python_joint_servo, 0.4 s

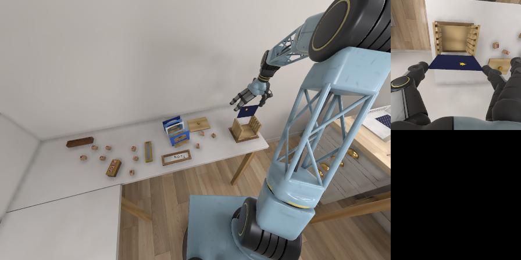R joints 19 28 9 98 0 57 -117, 708 -124 228, -3 7 -100, -28 96 8, 128, tips 0 -77 176, 30 120 160, 0 74 178, -30 120 160. Torso joints 560. Camera 16 205 825, 63 2 -78, 3 -100 0
arm.servo_j([0.330, 0.497, 0.150, 1.704, -0.005, 0.991, -2.046])
arm.gripper.move(0.128)
arm.move_thumb(0.000, -0.077, 0.176)
arm.move_index(0.030, 0.120, 0.160)
arm.move_middle(0.000, 0.074, 0.178)
arm.move_ring(-0.030, 0.120, 0.160)
torso.move(0.560)

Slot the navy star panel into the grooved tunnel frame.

arm.servo_j([0.302, 0.488, 0.135, 1.736, -0.040, 0.942, -2.010])
arm.gripper.move(0.125)
arm.move_thumb(0.000, -0.076, 0.176)
arm.move_index(0.030, 0.121, 0.160)
arm.move_middle(0.000, 0.072, 0.178)
arm.move_ring(-0.030, 0.121, 0.160)
